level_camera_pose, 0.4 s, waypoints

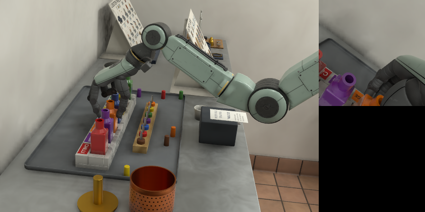R -114 495 1078, 0 100 1, -99 0 11, 34, tips 20 27 149, 31 80 150, 8 80 150, -13 51 67. Base. Camera 594, 3 40 92, 100 -6 0
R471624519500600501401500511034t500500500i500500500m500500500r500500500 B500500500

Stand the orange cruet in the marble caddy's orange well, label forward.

R471624520500600501401500511035t500499500i500501500m500501500
